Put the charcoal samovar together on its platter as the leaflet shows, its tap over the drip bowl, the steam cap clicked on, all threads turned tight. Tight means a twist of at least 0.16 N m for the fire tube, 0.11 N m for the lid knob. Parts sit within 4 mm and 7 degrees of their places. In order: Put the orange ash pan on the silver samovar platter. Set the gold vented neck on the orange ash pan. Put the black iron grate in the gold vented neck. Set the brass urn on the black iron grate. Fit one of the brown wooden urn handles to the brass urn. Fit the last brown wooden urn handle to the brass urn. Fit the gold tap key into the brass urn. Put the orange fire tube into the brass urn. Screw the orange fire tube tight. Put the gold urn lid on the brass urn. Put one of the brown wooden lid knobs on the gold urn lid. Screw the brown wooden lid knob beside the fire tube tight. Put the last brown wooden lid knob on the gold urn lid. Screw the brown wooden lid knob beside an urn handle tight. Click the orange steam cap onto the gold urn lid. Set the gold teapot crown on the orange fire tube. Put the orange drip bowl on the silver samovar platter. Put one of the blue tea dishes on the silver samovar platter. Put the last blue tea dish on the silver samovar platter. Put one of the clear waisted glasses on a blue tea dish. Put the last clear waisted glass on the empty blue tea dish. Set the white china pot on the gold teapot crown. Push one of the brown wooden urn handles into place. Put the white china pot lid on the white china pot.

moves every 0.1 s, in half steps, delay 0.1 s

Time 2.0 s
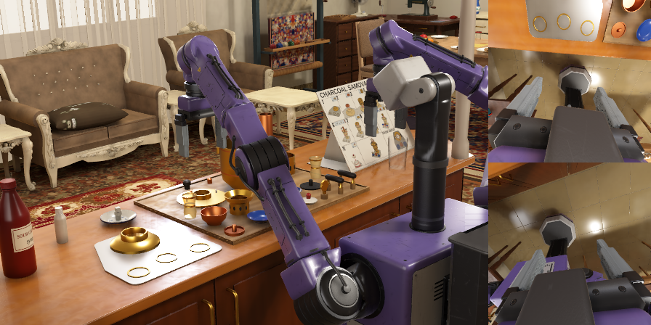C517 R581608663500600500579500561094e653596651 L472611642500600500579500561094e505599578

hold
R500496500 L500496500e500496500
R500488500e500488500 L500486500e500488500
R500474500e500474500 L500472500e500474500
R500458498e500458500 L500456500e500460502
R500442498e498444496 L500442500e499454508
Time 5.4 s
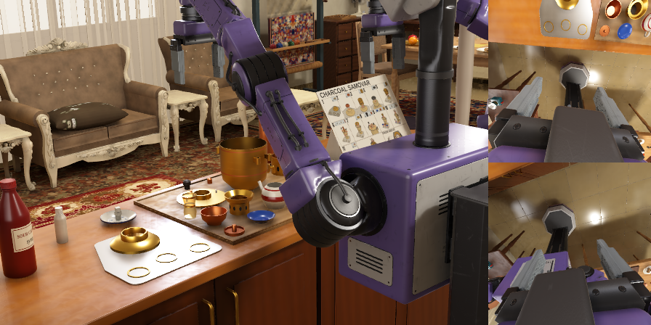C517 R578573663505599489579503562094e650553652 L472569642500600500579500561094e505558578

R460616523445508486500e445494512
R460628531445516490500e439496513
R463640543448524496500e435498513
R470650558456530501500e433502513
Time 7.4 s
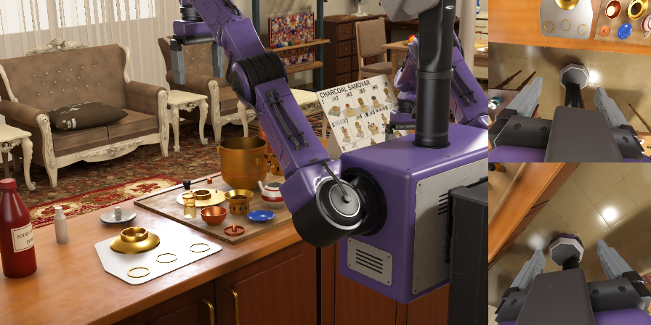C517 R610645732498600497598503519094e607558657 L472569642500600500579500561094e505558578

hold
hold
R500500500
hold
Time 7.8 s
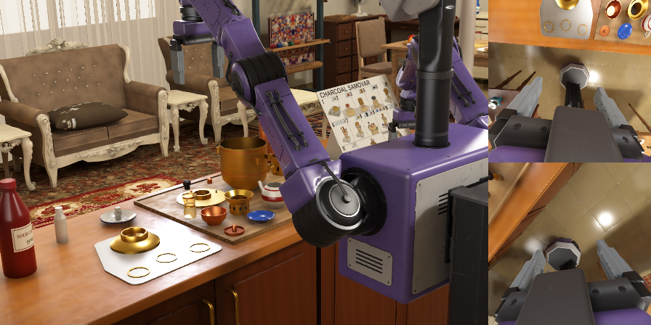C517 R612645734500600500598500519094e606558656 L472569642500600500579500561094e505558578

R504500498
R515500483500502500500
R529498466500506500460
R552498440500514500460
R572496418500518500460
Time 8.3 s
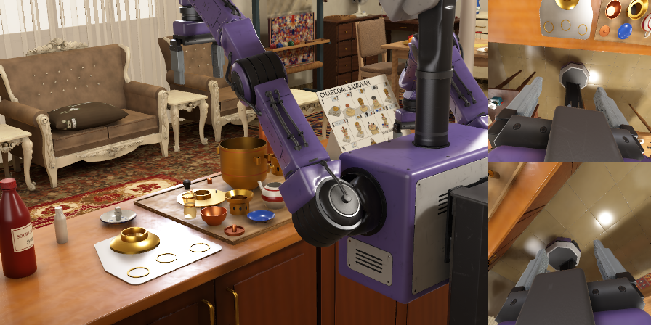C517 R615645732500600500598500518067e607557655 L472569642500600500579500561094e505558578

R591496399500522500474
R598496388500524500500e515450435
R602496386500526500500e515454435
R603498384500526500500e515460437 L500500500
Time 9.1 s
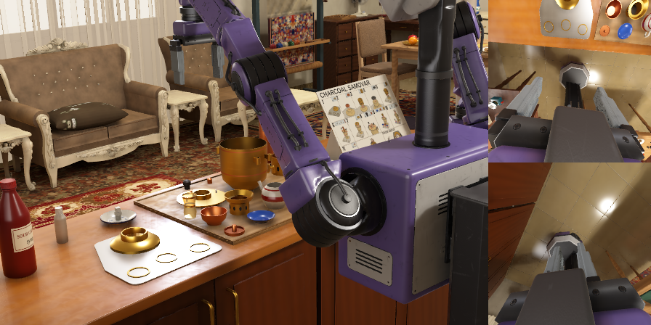C517 R644644699499600500600501492028e612544637 L472569642500600500579500561094e505558578

R601498384498526498500e476498480
R602496386500526498500e485500487
R602496386500524498500e492502499
R602496386500524500500e499502508
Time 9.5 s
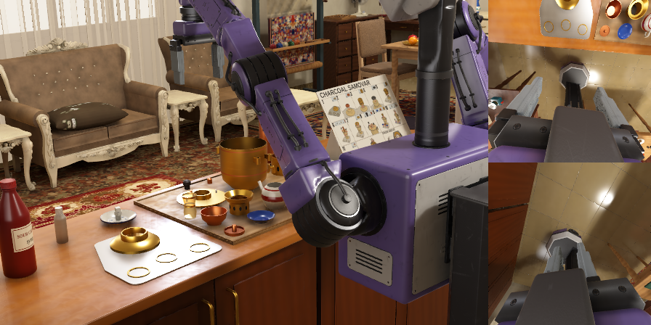C517 R660644681499600500598501479028e610543633 L472569642500600500579500561094e505558578

R599498382498526500500e506506520
R597500380498526500500e514506527
R593500377498526498500e528502522
R591500373498526498500e540498519
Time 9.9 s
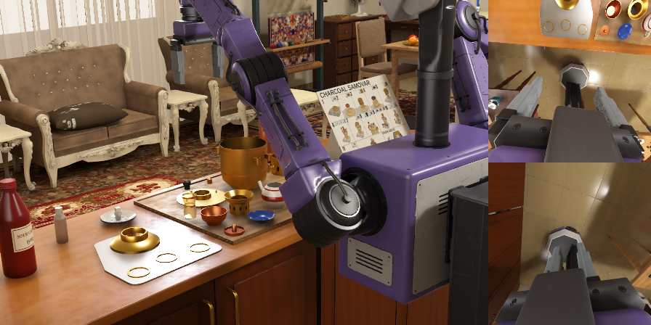C517 R675643663499600501594501466028e611543634 L472569642500600500579500561094e505558578

R586502369498526498500e546500527
R582502367498526498500e556502528
R578504364498526498500e564502525
R574504362498526498500e573506531
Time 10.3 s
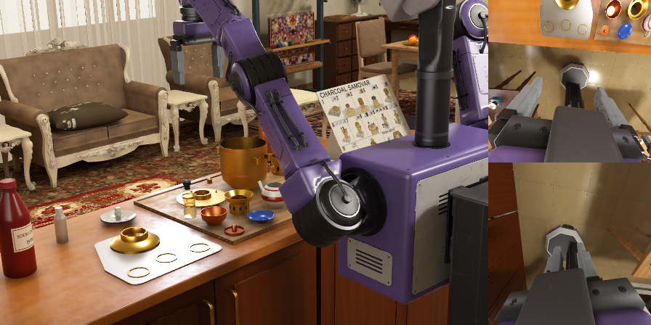C517 R688644644499600501588501453028e618542637 L472569642500600500579500561094e505558578

R570506360498526498500e582508528
R563506359498524498500e589516533
R557506359498524498500e597522533
R552506364498522498500e601532538
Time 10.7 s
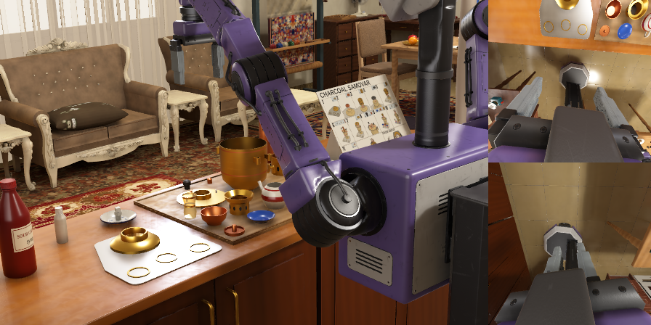C517 R698645623499600501581502441028e630543641 L472569642500600500579500561094e505558578

R543506382498520498500e593536537
R533504405496516498500e579536532
R523502432e558532526
R515500455498506498500e540524519
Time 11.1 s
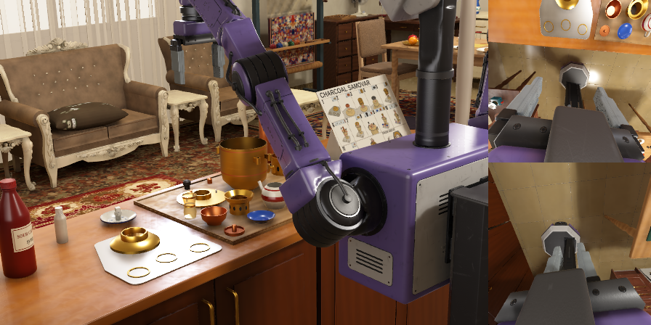C517 R705646605499600501574501433028e645548646 L472569642500600500579500561094e505558578

R508500473
hold
hold
hold
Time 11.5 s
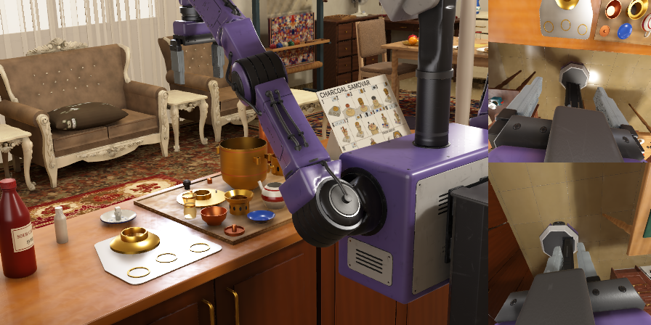C517 R706646601500600501573501432028e650551648 L472569642500600500579500561094e505558578

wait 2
B503500505
B508500515
B515500528
R494498504 L492504503 B522501540
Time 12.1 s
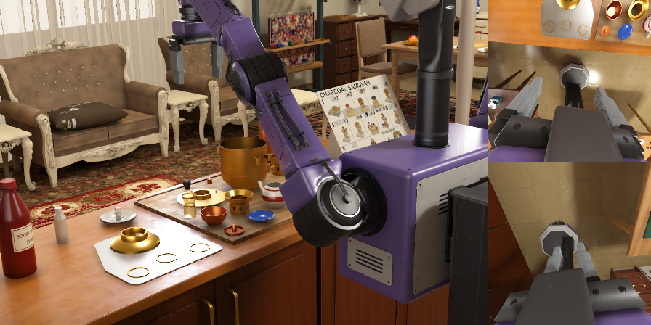C517 R705646603500600501574501433028e648551650 L471569641500600500578500562094e504558578

L490504503 B528501551
L490504501 B533502560
R496498502 B537502567
B541503575
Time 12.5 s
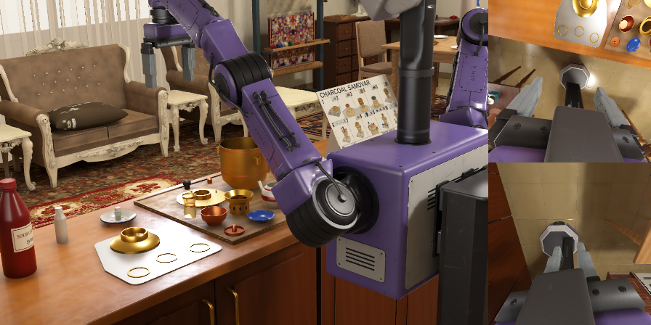C517 R691646625500600500582501443028e629551664 L454569632500600500570500572094e495558574

R498500500 B544503580
L498500496 B546504584
B547504585
B548504587
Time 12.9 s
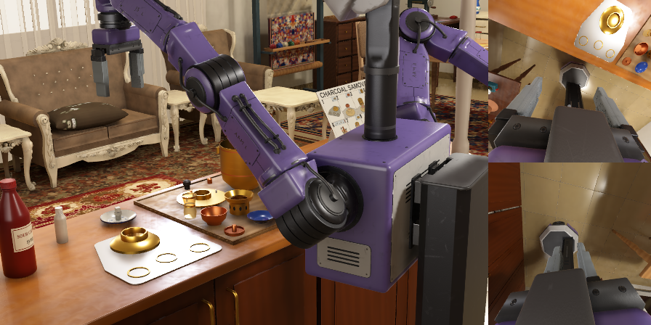C517 R663646658499600500592501462028e593551682 L429569613500600500552500585094e482557565

B547504584
B545504582
B543504577
B540503571
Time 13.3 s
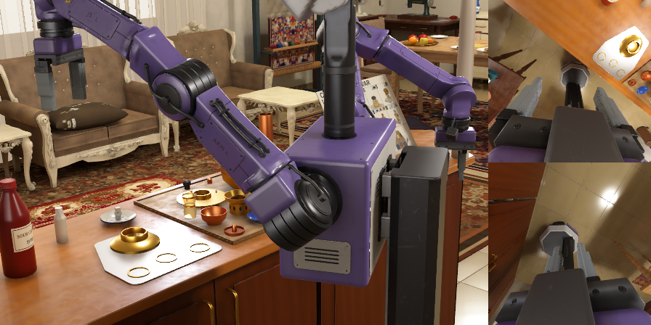C517 R623646685500600500599500485028e551551692 L407569586500600500531500595094e471557552

L502500500 B536503563
B530502554
B525502545
R506500500 B519501533
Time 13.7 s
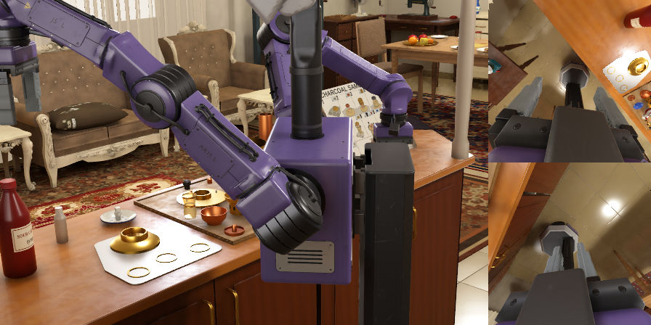C517 R589646699500600500600500504028e516551693 L394570562500600500512500599094e464557540

R508500499 L506496502 B513501523
B506501511
L504496506 B501501509
B499501515
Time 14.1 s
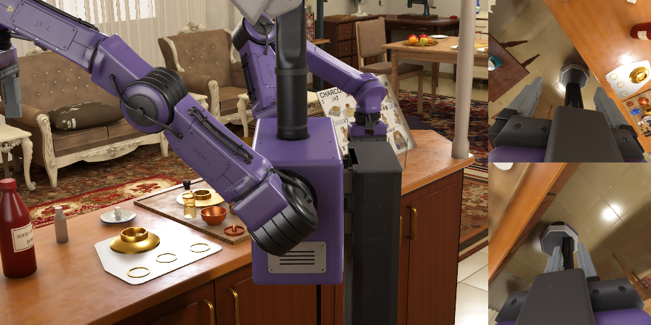C517 R576646703500600500599500510028e504551692 L390570553500600500506500600094e461557536

B499501527
L500500496 B500501540
B500501550
L495504492 B500501559
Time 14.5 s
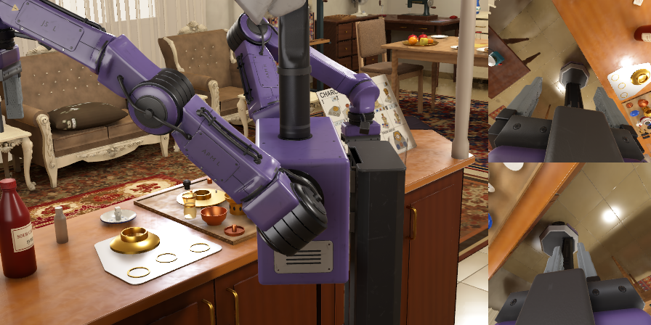C517 R570646705499600500599501516028e498551690 L394569546500600500500500600094e464558532

R498500498 L500500494 B500501567
R500500500 B500501575
B500501580
L502500498 B499501583
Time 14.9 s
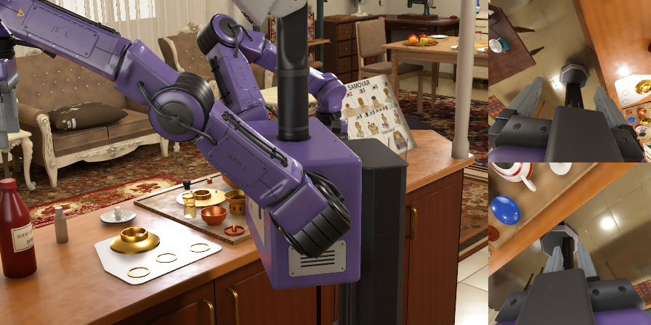C517 R548646710500600500594500533028e480551682 L403569521500600500482500598094e475557520

B499501586
B499501588
R500500500 B500501587
B500501583
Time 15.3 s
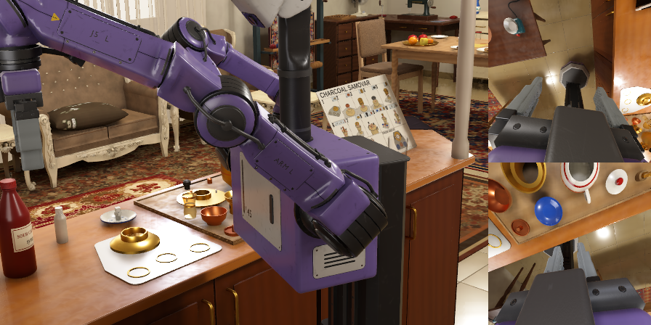C517 R519646710500600500584500554028e460551667 L423569492500600500460500592094e493557509

R500500500 B500501578
B499501572
B499501566
R502500502 B499501557
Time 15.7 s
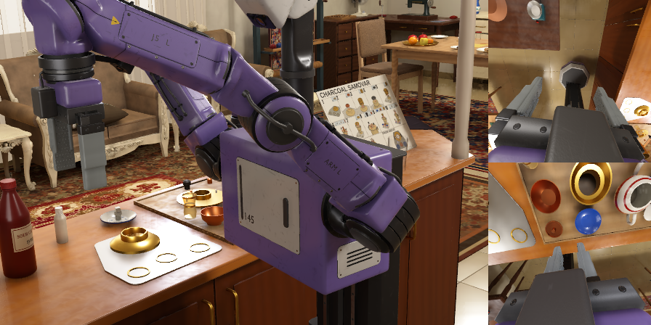C517 R492646703500600500570500571028e444551648 L446569470500600500441500581094e511557502

B499501547
R502500502 L498500502 B499501535
B499501523
B499501512
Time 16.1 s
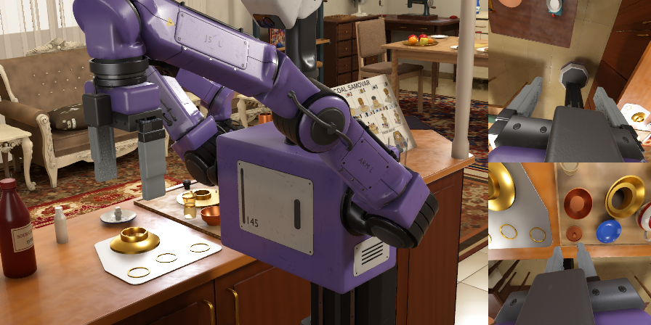C517 R477646697500600500560500580028e437551636 L463569459500600500430500572094e523557500

R502500502 L496500504
hold
R502500502
hold
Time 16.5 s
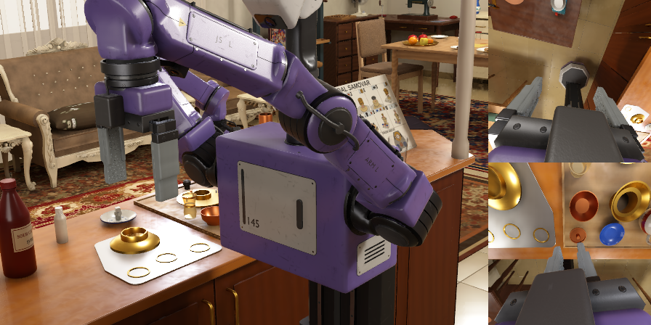C517 R475646696500600500558500582028e436551634 L465569458500600500429500570094e525557500

L500500498
hold
hold
hold
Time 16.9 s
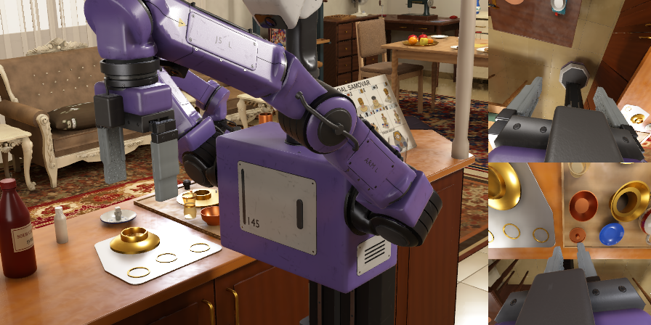C517 R475646696500600500558500582028e436551634 L465569458500600500429500570094e524558500

R508516499500504500500e489512513 B500500500
R518534499500508500500e478526530
R532562496500516500500e462550557
R544584497500520500500e454572578
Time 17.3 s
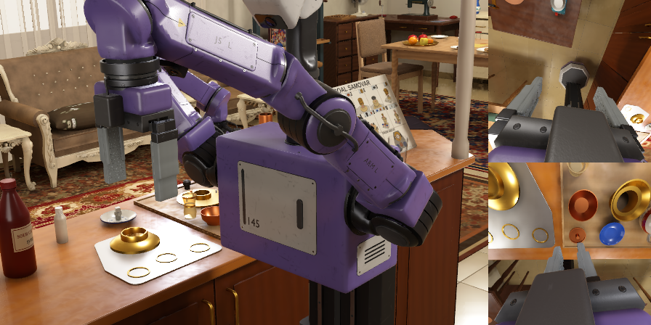C517 R476648696500600500559501581028e435552636 L465569458500600500429500570094e524558500

R550598496500524498500e455588590
R548602496500522498500e463594591
R538588497502518498500e472586574
R524572496e478574554
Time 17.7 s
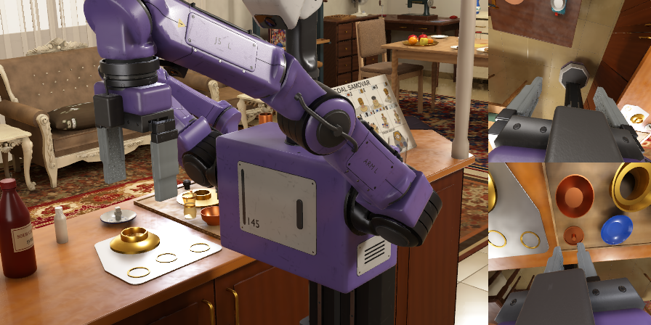C517 R483662696500600499568501573028e428564649 L465569458500600500429500570094e524558499

R514550497502506500500e483556533
R506534498e488540521
R502520500e493524511
R500510500
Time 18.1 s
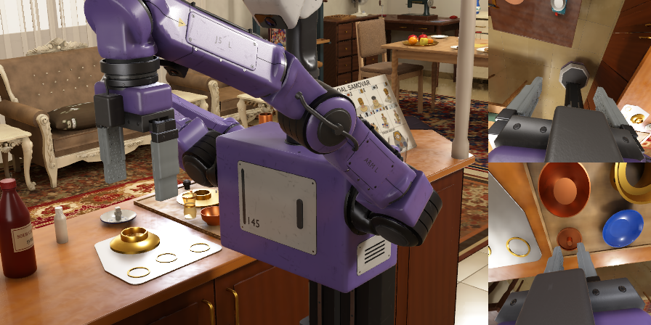C517 R486671695500600500571500570028e425574656 L465569458500600500429500570094e524558500

hold
hold
hold
R500516500e495516508
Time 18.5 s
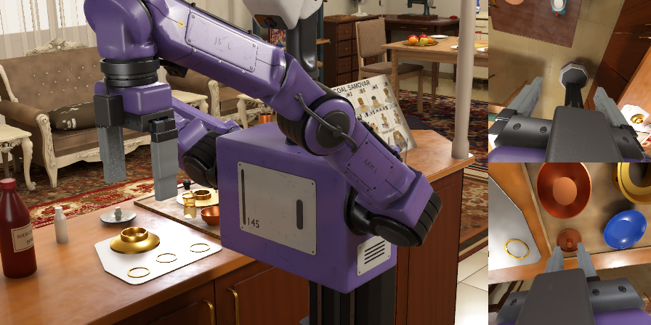C517 R486673695500600500571500570028e425575656 L465569458500600500429500570094e524558499

R500532500e491534515
R500546500e488548521
R500550500e487552519
R500542500e489542515
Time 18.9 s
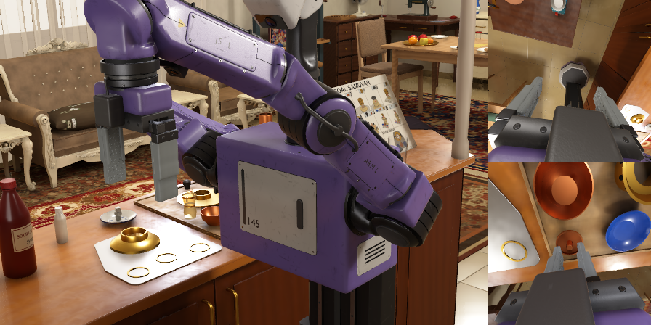C517 R486676695500600500571500570028e424579658 L465569458500600500429500570094e524558500

R500534500e493534513
Re496520506
hold
R500504500
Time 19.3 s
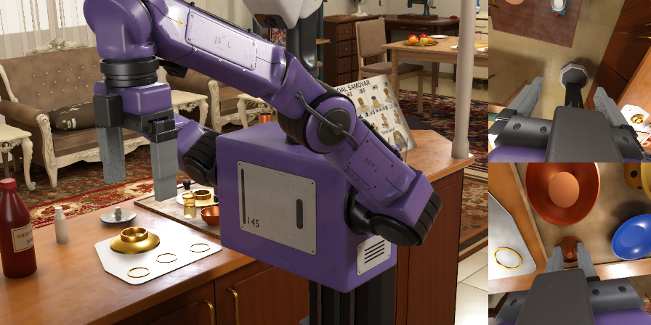C517 R486682695500600500571500570028e422585660 L465569458500600500429500570094e524557500

R500504500500500500472
hold
hold
hold
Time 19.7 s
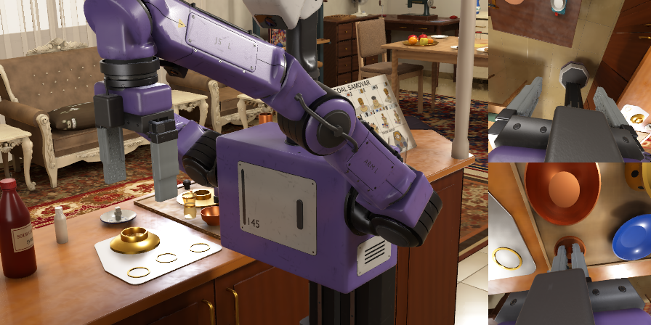C517 R486682695500600500571500570012e422585660 L465569458500600500429500570094e524558499

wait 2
R500484500e493502492
R500466500e487500483
R492448499e484488469
R478440496
R449448490
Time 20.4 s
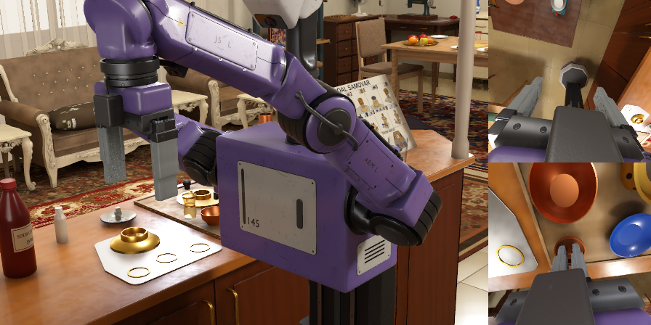C517 R486679695500600500571500570012e421585658 L465569459500600500429500570094e524558500

R423460484
R394470480
R376474475
R364474474
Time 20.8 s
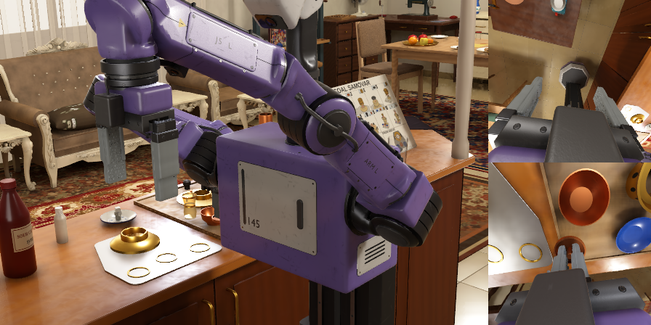C517 R476671693500600500571500570012e418578647 L465569458500600500429500570094e524558500

R359474473
R359474471
R359474471
R359474473
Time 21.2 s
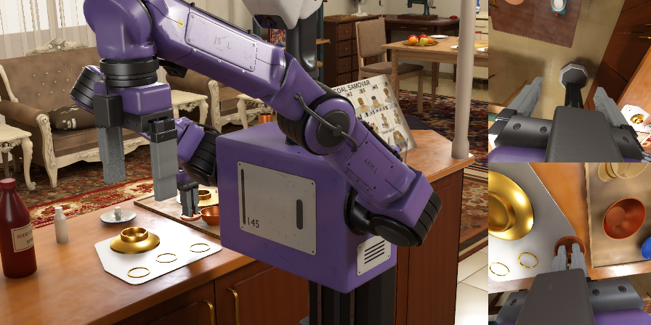C517 R455668689501600500571499570012e416570628 L465569458500600500429500570094e524558500

R360474475
R370476476
R382482477e506498447
R410500481
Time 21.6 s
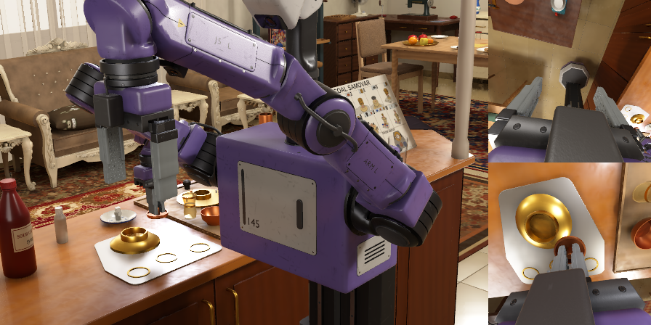C517 R433664685501600500571499570012e418567614 L465569458500600500429500570094e524558500

R437520487
R465530493
R484530499
hold
